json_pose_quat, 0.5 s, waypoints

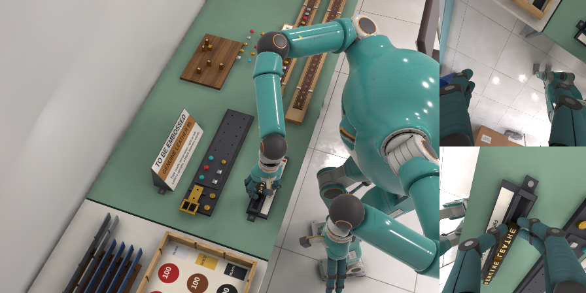R 436 157 39, 9 -2 -100, 100 2 9, 17, tips 0 -17 146, 12 16 146, -12 17 147. L 330 480 234, 0 0 -100, 0 -100 0, 126, tips 0 75 145, 12 -74 147, -12 -74 147. Base. Camera 634 978 1394, -5 -60 -80, -100 9 0
{"right": {"position": [0.436, 0.157, 0.039], "rotation": [0.037, 0.699, 0.714, 0.025], "gripper": 0.017, "thumb": [0.000, -0.017, 0.146], "index": [0.012, 0.016, 0.146], "middle": [-0.012, 0.017, 0.147]}, "left": {"position": [0.330, 0.480, 0.234], "rotation": [0.000, -1.000, -0.001, 0.000], "gripper": 0.126, "thumb": [0.000, 0.075, 0.145], "index": [0.012, -0.074, 0.147], "middle": [-0.012, -0.074, 0.147]}, "base": [0.000, 0.000, 0.000]}

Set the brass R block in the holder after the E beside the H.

{"right": {"position": [0.439, 0.142, 0.074]}}
